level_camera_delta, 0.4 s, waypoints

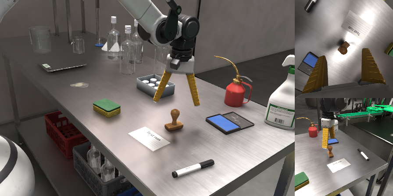R 117 426 865, 0 100 0, -99 0 13, 111. Camera 522, 2 43 90, 100 -4 0

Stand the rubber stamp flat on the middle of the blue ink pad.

R500518497500500500462
